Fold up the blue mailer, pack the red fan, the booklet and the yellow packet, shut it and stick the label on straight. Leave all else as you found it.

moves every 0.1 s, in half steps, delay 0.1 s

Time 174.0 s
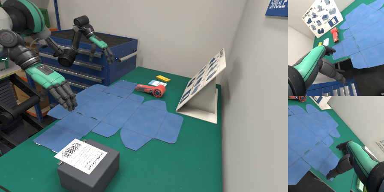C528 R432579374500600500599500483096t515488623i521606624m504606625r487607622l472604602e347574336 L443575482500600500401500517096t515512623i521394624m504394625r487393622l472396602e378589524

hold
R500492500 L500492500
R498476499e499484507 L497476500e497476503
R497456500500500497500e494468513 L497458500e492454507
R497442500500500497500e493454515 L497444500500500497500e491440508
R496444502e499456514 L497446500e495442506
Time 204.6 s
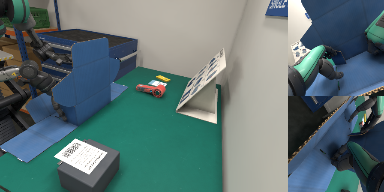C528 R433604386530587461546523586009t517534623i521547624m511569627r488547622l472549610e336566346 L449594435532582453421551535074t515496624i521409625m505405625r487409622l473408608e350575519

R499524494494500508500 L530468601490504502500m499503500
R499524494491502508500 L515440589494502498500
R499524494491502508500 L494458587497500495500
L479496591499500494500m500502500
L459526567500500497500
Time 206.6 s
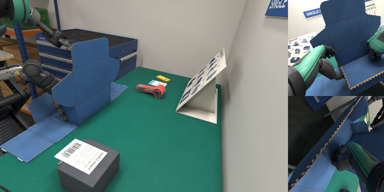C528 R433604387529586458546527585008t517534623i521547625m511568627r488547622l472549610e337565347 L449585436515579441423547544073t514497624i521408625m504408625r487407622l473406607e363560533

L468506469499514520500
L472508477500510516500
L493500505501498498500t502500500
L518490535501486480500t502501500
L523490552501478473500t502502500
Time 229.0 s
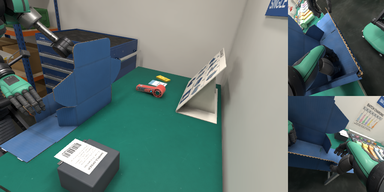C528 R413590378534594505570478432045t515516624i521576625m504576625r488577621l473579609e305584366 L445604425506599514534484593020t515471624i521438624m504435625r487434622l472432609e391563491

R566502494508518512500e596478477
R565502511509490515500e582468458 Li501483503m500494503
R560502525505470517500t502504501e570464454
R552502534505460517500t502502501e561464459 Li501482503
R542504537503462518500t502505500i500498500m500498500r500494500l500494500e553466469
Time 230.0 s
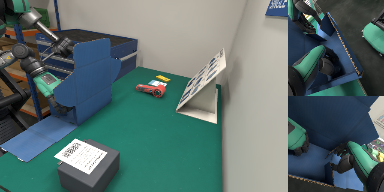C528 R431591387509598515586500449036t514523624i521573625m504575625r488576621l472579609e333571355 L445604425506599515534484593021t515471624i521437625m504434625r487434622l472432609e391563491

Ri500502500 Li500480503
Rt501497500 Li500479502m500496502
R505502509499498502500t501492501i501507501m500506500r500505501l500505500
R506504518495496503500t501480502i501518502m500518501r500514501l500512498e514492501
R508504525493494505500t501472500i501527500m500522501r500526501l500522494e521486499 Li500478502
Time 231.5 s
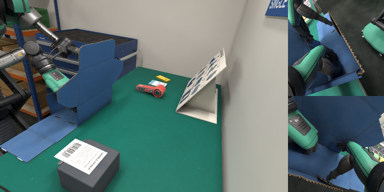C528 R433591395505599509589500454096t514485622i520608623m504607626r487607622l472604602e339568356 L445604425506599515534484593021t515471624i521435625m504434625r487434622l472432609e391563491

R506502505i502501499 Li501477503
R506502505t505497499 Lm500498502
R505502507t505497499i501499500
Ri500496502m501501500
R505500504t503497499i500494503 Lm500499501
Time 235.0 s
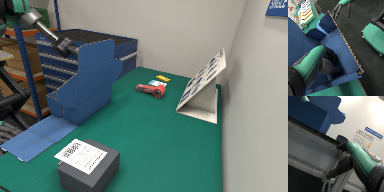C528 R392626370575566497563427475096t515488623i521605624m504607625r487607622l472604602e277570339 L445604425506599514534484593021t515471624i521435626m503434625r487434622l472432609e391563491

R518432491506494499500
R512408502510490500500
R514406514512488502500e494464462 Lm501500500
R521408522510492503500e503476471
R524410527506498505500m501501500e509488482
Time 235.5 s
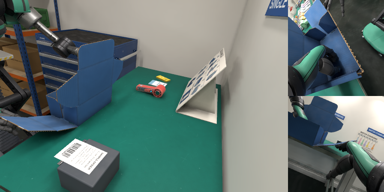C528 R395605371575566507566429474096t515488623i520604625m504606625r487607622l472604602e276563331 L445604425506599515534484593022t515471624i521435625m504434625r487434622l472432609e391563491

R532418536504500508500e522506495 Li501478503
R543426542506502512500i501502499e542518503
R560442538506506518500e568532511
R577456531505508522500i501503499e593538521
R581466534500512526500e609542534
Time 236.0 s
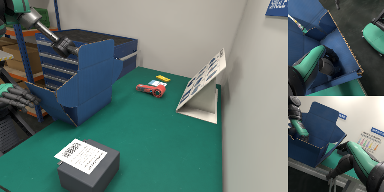C528 R407587381566575508573439468096t515488623i520602625m505607625r487607622l472604602e289568333 L445604425506599515534484593021t515471624i521435625m504434625r487434622l472432609e391563491

R573470540493514528500i501506498
R558474549484516526500
R548480552478518521500i502503499
R536488542479516517500 Li500478502
R529496528484512510500i502501500
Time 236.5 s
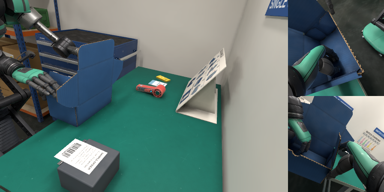C528 R421581391550586489579450464096t515487623i520608623m505607625r487607622l472604602e316577349 L445604425506599515534484593021t515471624i521435625m504434625r487434622l472432609e391563491

R520502513491506505500i502500500
Ri502499500
Rt501502501
Ri502499501 Li501478503
R506504499500498500500t501503501
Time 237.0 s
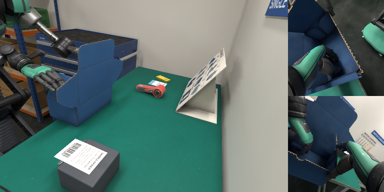C528 R422581393547587484579450463096t514486622i521607623m505607625r487607622l472604602e320577353 L445604425506599515534484593021t515471624i521435625m504434625r487434622l472432609e391563491

R510512510496494502500t502504501i502498501
R518522522493490505500i503498501
R524528527497490513500
R527530524504490521500t502504502e528492513
R525528520509492528500e533490513
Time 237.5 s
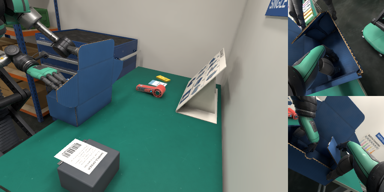C528 R425585398541590485585457470096t515487622i522607624m505607625r487607622l472604602e325576356 L445604425506599514534484593021t515471624i521435626m504434625r487434622l472432609e391563491

R522526515511496532500i501498501 Li501478501
R516526513509498533500m499499500 Li501478501
R510524510506498531500t501503501i499499500
R505522507502496530500i498501500 Li501478502
R503522505499496527500r500498500
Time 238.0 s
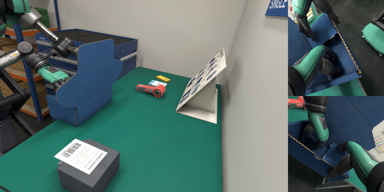C528 R427590402516598491594482471096t516490624i522603625m504607625r487610621l472604602e333574361 L445604425506599514534484593022t515471624i521435625m504434625r487434622l472432609e391563491

R502520504498498519500r500496501
Rt500500499r500495501
Rr500494502
Rt499498499r500493502
Rt499497500
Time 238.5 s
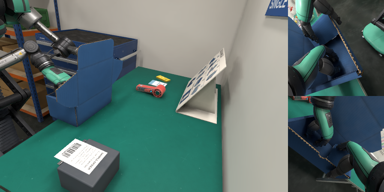C528 R427592403509599490595489473096t516490623i521606624m504606625r488610620l472604602e335573363 L445604425506599514534484593022t515471624i521435625m504434625r487434622l472432609e391563491

Rr499493502
R498504493501496506500t500511501i500492501m500496500r499492501l500497502
R487500484499480520500t500510501i500491501m500495500
R478494477497464533500t500508501i500492501m500495500r499493501l500497502
R474490474497454536500t500506500i500494500m500495500r499493501l500497502e518472455
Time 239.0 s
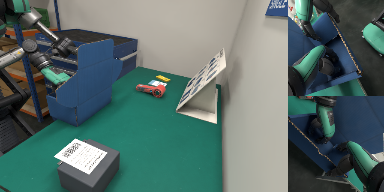C528 R424591401499599489599500486086t515498624i521597625m504602625r488605621l472601604e336572360 L445604425506599514534485593022t515471624i521435625m504434625r487434622l472432609e391563491

R478492472497450529500t500506500i500494500m500495500r499493501l500496502e513472449
R487496469503444515500m500495500r499493501l500496502
R493502467509438505500t500506500i500495500m500495500r499493501 Li500478503
R499504466512438502500t500508500i500494500m500495500r500493501l500497501 Li500479503
R502508468513440503500m500495500r500493501l500496502
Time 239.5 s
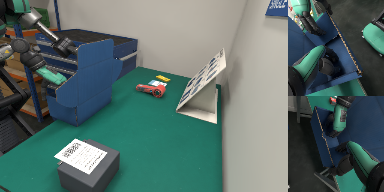C528 R419590395493599488592511537070t515507624i521588625m504595625r488600621l472596607e334567347 L445604425506599514534485593021t515471624i521435626m504434625r487434622l472432609e391563491

R510512472512444504500t500506500i500495500m500495500r500494500l500497501
R513514474511448506500t500505500i500495500m500495500r500495500l500496502
R516516477508450506500i500495500m500501500r500501500l500492502 Li501478502
R515518478505450504500t500503500i500495500l500491501
R517518483504452501500t500503500i500499500
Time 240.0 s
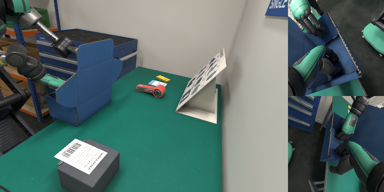C528 R422592389494600492564510577058t515514624i521582625m504593625r488596622l472586610e336562343 L445604425506599514534485593021t515471624i521435626m504434625r487434622l472432609e391563491

R517518485501456498500i500501500l500496500
R516518490498470493500t500503500l500495500 Li501478501
R518518494493484487500l500495500
R515518497493496484500t500502500l500495500
R517516498491500482500t500502500i500499500l500495500 Li501478502
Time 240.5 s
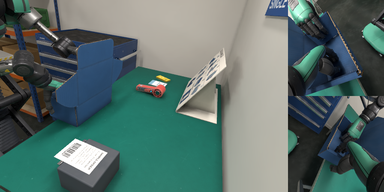C528 R426596388504599489545508589056t515517624i521584625m504593625r488597622l472578609e339561343 L445604425506599514534484593022t515471624i521434625m504434625r487434622l472432609e391563491

R517516498491500482500l500495500
R518516499491500482500t500502500l500495500
R517516501492500481500l500495500
R517516501492500481500t499502500i499499500l500495500
R516516500491500482500l500495500
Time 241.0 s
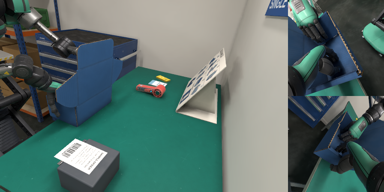C528 R430599388520596482546507589054t515520624i521585625m504593625r488597622l472570609e336563343 L445604425506599514534484593022t515471624i521434625m504434625r487434622l472432609e391563491

R516514500493500484500t500502500l500495500 Li500478503
R511510499496500486500t500502500l500495500 Li500479503
R507508498t501500500i500498500m500499500r500499500l500514501
R504508495503498497500t500504499i500495500m500497500l501519500
R503508497504498498500l501517499
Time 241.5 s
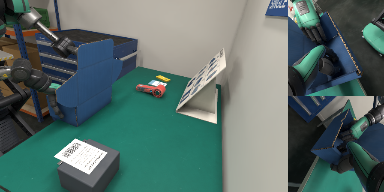C528 R432600388530593479546505589052t515521624i521584625m504593625r488596621l472578611e333565342 L445604425506599514534484593021t515471624i521435625m504434625r487434622l472432609e391563491

R503508497504500498500t500504499i500495500r500499500l501506499
R503504497504500498500t500503500i500495500m500498500l500502500
R503504497504498498500r500499500 Li501479502
R504504495504498498500t500503500m500498500r500499500
R504504495504498498500t500504499i500495500m500498500r500498500l500501500
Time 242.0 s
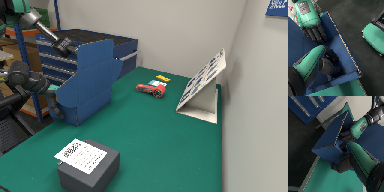C528 R432601387532593483545501589045t515525624i521581625m504589625r488595621l473585610e331565342 L445604425506599514534484593021t515471624i521435625m504434625r487434622l472432609e391563491

R503502497t500506499i500494500m500498500 Li501479503
R501502496504498498500t500506499i500494500m500497500r500498500
Rt500507499i500494499r500498500
R501502498503498500500t500508498i500493499m500497500r500498500
R503502500t501509498i500493499m500497500r500498500
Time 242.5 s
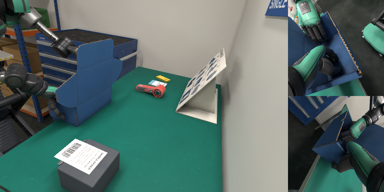C528 R432601387534593486544498590037t515529623i521576625m504586625r488592621l473586610e330566341 L445604425506599514534485593021t515471624i521436626m504434625r487434622l472432609e391563491

R504502498502500501500t501510498i500493499m500497500r500497500 Li501478502
Rt501511497i500493499m500497500
R503502500t501512497i500493499m500497500r500497500
R503502500t501513496i499493499m500496499r500497500 Li501478501
R503502500t501514496i499492499r500497500
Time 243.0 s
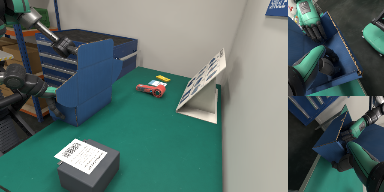C528 R431601386533593487544497590030t515532623i521573625m504581625r488588621l473586610e330566341 L445604425506599514534484593021t515471624i521435626m504434625r487434622l472432609e391563491

R503502500499500502500t502515495i500490498m500497499r500497500 Li501477501
Rt502516495i500489498m500498500r500497500
R503502500t502517495i500488498m500498501r500497500
R501502498t502518494i499487497m500498500r500497500 Lm499500500
R503502497t502519493i499486497m500497500r500497500
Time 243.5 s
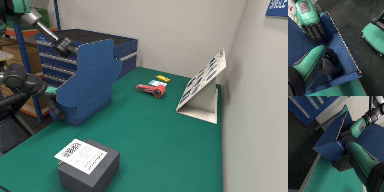C528 R431601386533593486544498590027t515534623i521574625m504577625r488584621l473586610e330566341 L445604425506599515534484593022t515471624i521434625m504434625r487434622l472432609e391563491

Rt502520492i500484496m500497499r500496500 Li500478503
R503502497t503521492i500483496r500496500
R503502497499502502500t503522492m500498500r500496500
Rt503522491i499482496r500496500
Rt503523491i499481496m500498500r500496500
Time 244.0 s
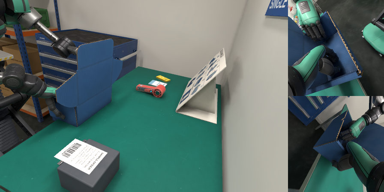C528 R431601385533593486545498589023t515536623i521573625m504574624r488578621l473586610e330566340 L445604425506599514534484593022t515471624i521435625m504435625r487434622l472432609e391563491

Ri499480495m500497499r500496500 Li501479502
Rt502518493i500483496m500499499
R503504500t502514495i500485497m500501500r500497500
Rr500497500 Li501479503
Rt502519493i499482496m500499500r500497499
R503504500497500500500t503522491i499481495m500497500r500496499
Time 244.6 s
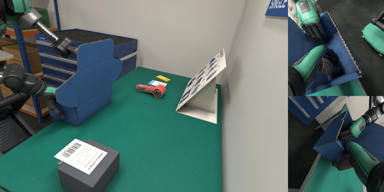C528 R431601385533593486545498590023t515536623i521573625m504575624r488572621l473586610e330566340 L445604425506599514534484593021t515471624i521435626m504435625r487434622l472432609e391563491

R503504497495500503500i499480495
R503504497493502505500t503524490
R503506497492504504500i500479494m500497499
R503506497
hold
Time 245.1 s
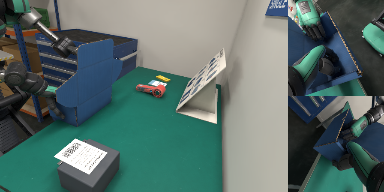C528 R431601385531593481546503589020t515537623i521572625m504573624r488571621l473586610e331565341 L445604425506599514534485593021t515471624i521435626m504435625r487434622l472432609e391563491

hold
Li500479501
hold
hold
R501504496 Li501479502
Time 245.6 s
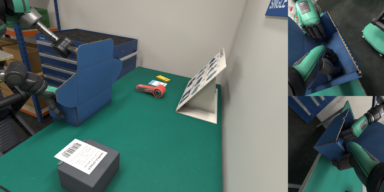C528 R431601385531593481546503589018t515538623i521570624m504572623r488570621l473586610e331565341 L445604425506599514534484593021t515471624i521435625m504435625r487434622l472432609e391563491

hold
R501506496 Li501479503
Rt502521491i499481495m500498500r500497500
hold
hold
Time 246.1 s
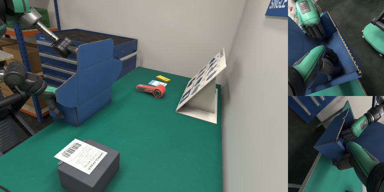C528 R431601385531593481546503589016t515539623i521569624m504571623r488569621l473586610e330565340 L445604425506599514534484593022t515471624i521435625m504435625r487434622l472432609e391563491

hold
R503504497
hold
R501504496
Ri499482495m500498500r500497500
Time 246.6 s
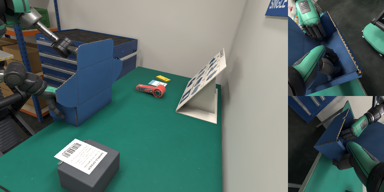C528 R431601384531593481546503589014t515540622i521568624m504570623r488569621l473586610e330565340 L445604425506599514534484593021t515471624i521435625m504435625r487434622l472432609e391563491

R501504496
hold
Rr500496499
hold
R503504497 Li500480503
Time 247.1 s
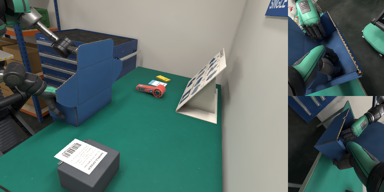C528 R430601384531593481546503589010t515542622i520565624m504568623r488567621l473586610e330565340 L445604425506599514534485593021t515471624i521435625m504435625r487434622l472432609e391563491

hold
Rt502515494i500486496
Rt502518492i500485495m500499500
R503502497t501510496i500489497m500501500
Rt501512495i500488496
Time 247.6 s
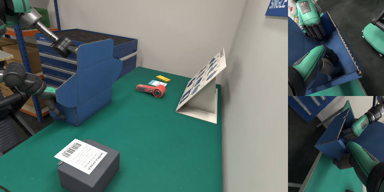C528 R430601384531593481546503589007t515543622i521563624m504568623r488566620l473586610e330565340 L445604425506599514534485593021t515471624i521436626m504435625r487434622l472432609e391563491

Rt501510497i499489497 Li501478502
Rt501512495i499488496
Rt502515494i499487496m500499500
R503504497t502518492i500485495m500498500r500497500
Rt501510496i500489497m500500501r500498500 Li501478501
Ri500489497r500499500
Rt501509497i500488496m501500500r500498500
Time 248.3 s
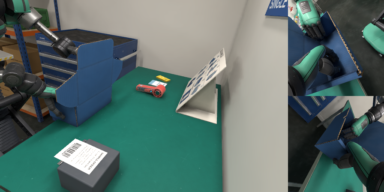C528 R430601383531593481546503589007t515544622i521563624m504568624r488565621l473586610e330565340 L445604425506599514534485593021t515471624i521435625m504435625r487434622l472432609e391563491

Rm500499500
R503502497t501512495i499486495m500498499
Rt502515493i499485495r500497499
R501502496t502518492i499484494m500498499r500496499
hold
Ri500483494m500498500 Li501479503
Ri500482494
hold
Rr501495498
R501506496t502514494i499484494
R503516497497500503500t501510496i499486495m500501500r500496499
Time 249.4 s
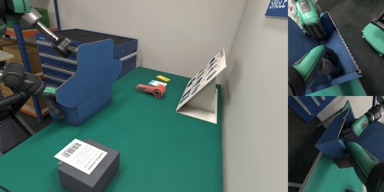C528 R430601383531593481546503589005t515545622i522563625m504566624r488565621l473586610e330565340 L445604425506599514534485593022t515471624i521434625m504435625r487434622l472432609e391563491

R503526497t501508497i499488496r500497499 Li500480502
R503536497496502505500t501506498i499490497m500502500r500498499
R503542497496502505500t502506498i499491498m500502501r500499500
R502536494495502503500t503509497i500494499m500502501r500501501
Rt503508497i500496499 Li501480503
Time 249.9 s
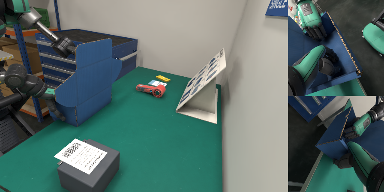C528 R430603384530593479547505588007t513542623i521561624m504568624r488564621l473586610e330565341 L445604426506599514534484593022t515471624i520434625m504435625r487434622l472432609e391563491

Rm500501500l500501500
R502530494t502507498r500499500 Li501481503
R502528488t503508497 L500526497i502480502
R500524472499498502500t503509497i500494499 L499524479504498501500
R500518452499496502500r500498500 L498522458
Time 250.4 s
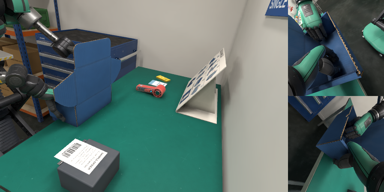C528 R430604383529593479547506588008t514543623i521563625m504569624r488565622l473587610e331565341 L445604425506599515533484593020t515471624i521438625m504435625r487434622l472432609e392563490

R500514433498496499500t502509497 L497518443503496500500
R499508425501496498500 L496516438i501475502
R498504426501496498500m500499500r500497499 L496514438504496498500
R499500438503496497500 L497514443504496498500i500475502
R500500462503496497500t502509496i499492498 L499514466501496498500
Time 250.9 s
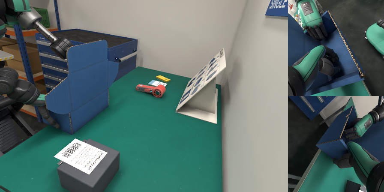C528 R429603369530593478545507589007t515543623i522563625m504569624r487565622l473587610e327563335 L444604411505599516531483594022t515471624i522433625m504435625r487434622l472432609e393562481

R501500486t502510496
Rt502512495r500499500
L499516502i499481501
Rt501508497i500496499m500501500r500501500l500501500 Li499483501
Rt501510496i500495498r500499500
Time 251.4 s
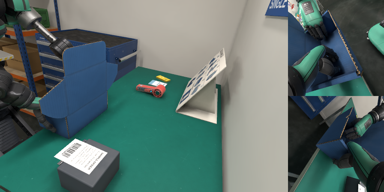C528 R429603367530593479544506590008t515542623i521563625m504568624r487564622l472588610e326562334 L444604409505599515530484594023t515471624i521431626m504435625r487434622l472432609e393562480

Rt501512496i500494498m500499500 Li500484502 B502500501
Rt501508497i500497499m500501500l500501500 Li500485502 B506501502
Rt501509496i500496499m500500501r500499500 Li500486502 B513503504
Rt501511495r500498499 L506518499 B520505506
R510502503502500501500t501514495i499496499m500499500 Li499489501 B526506508
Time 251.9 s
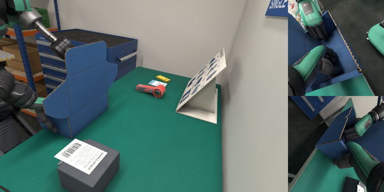C528 R434603367531593479543506590010t515540624i521561625m504569625r488563622l472589609e332562333 L448603409505599515530484594025t515471624i522428627m504435625r487434622l472432609e397562480

Rt501515494i499498499 Li498492501 B530507509
Rt501515495r500499500 Li498495501 B534508511
Ri500499500r500499500 Li497497500 B538508511
Rt502516494 Li497498500 B540508512
Li498498500 B540509512
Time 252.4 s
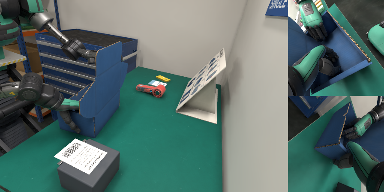C528 R455603369531593481539505592008t514542624i521562625m504568625r487565622l472589609e354562331 L468604411505599515526485595024t515471624i520431626m504435625r487434622l473432609e414562480

Rt502513495i500497499r500497499 Li499497501 B539509512
Ri500495499 B538508511
B535507510
Li500495501 B531507509
Rm500499500 B527506508
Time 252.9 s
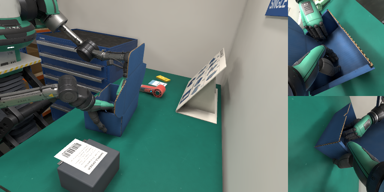C528 R477603372532593483535505593007t515543623i521562626m504568625r487565622l472589609e377562330 L488604414504599515522484596022t515472624i519435625m504435625r487434622l473432609e431562481

B521505507
Rt501513495 Li501495501 B514503504
Li501495502 B507502502
Li502495502
Ll498499500
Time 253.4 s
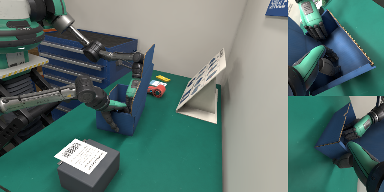C528 R484603373532593483534505594007t514542623i521562626m504567625r487565622l472589609e385562330 L494604416504599515521484597022t515472624i520434626m504435625r487434622l474432609e437562482

hold
hold
L503502500500500500500l497499500
Ri500496499
Rt500501499i500507500m500505500r501498499 Li501496501
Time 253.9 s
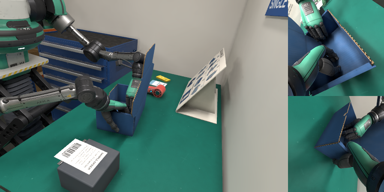C528 R484603373532593483534505594007t514542623i521562626m504567625r487565622l472589609e385562330 L495604416504599514521485597022t515472624i521433626m504435625r487434622l473432609e437562482

Rt498475504i501534498m500522500r500508501l500502499
Rt501442497i502556489m500540496r499530499l500513495 Li501497500
Rt500432487i499557482m500552486r498550492l498527485
Rt500448483m500542483r500554483l497533477 Ll497500500
Rt500472484m500525487 Li500498500
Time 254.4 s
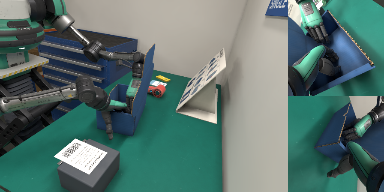C528 R484603374532593483534505594096t514476616i521624611m504621614r486612616l471611598e385562330 L495604416505599515521485597022t515472624i522433626m504435625r487434622l472432609e437562482

Rt501488490i500505496
Rr501506495 L502502501i500499500l498500500
Rl499503496
Rt500499499l499503496 Le515482517
Le525466533
